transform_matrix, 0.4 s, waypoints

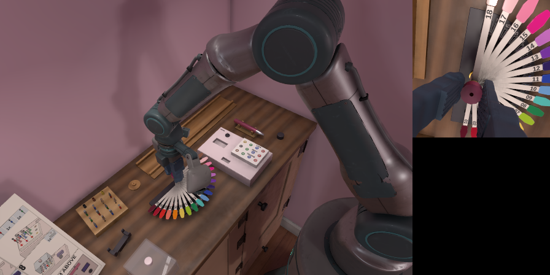R 538 132 75, 0 0 -100, -100 7 0, 22. Camera 112 413 768, 49 -48 -73, -74 -67 -6
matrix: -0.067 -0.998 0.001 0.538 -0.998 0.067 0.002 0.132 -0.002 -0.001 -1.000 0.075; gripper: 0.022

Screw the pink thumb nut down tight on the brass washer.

matrix: -0.551 -0.835 0.009 0.539 -0.835 0.551 0.005 0.138 -0.009 -0.005 -1.000 0.076; gripper: 0.000
